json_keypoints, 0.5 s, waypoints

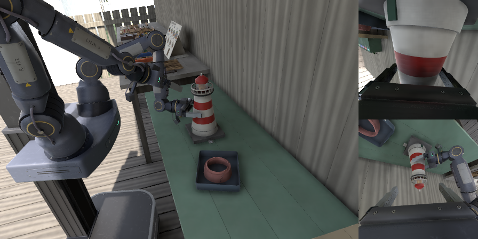R 425 6 334, 53 58 -61, -74 67 0, 110. L 564 159 134, 92 -38 0, 38 92 0, 110. Base. Camera 504 -783 661, -5 85 -52, 99 0 -10
{"right": {"points": [361.4, -64.2, 408.1, 473.3, -37.7, 334.5, 376.9, 49.5, 334.3]}, "left": {"points": [453.0, 205.3, 133.7, 588.8, 219.2, 134.1, 538.8, 99.2, 134.2]}, "base": [0.0, 0.0, 0.000]}

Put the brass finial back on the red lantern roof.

{"right": {"points": [361.1, -63.4, 407.7, 472.9, -36.9, 334.1, 376.6, 50.4, 333.9]}, "left": {"points": [369.1, 250.0, 155.3, 499.9, 269.3, 131.4, 461.4, 154.6, 134.1]}}
